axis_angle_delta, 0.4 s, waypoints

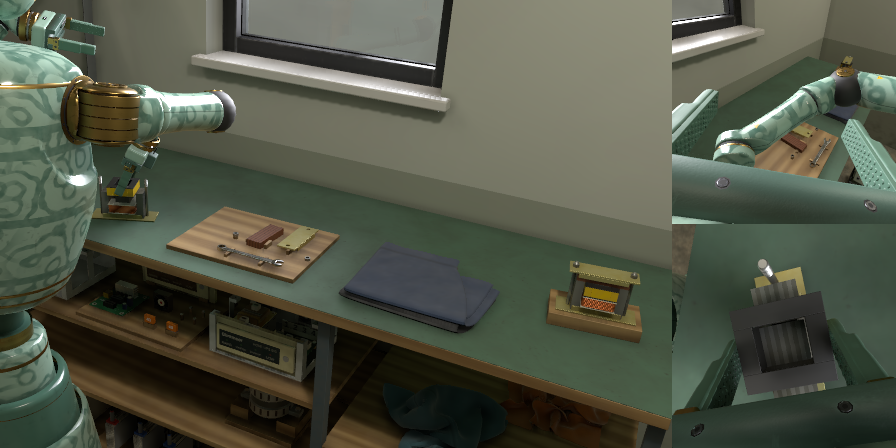R 499 -6 88, -12 40 -91, 96 26 -1, 72. L 400 -11 471, 38 -91 -18, -92 -35 -15, 110. Base. Camera -1065 -927 815, 89 20 -42, 25 -97 7

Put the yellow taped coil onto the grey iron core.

right position: 0.0 -0.1 -0.3; rotation: 0.60 0.79 -0.12 0.3; gripper: 6.2
left position: 0.0 0.0 0.0
base: 0.0 0.0 0.0
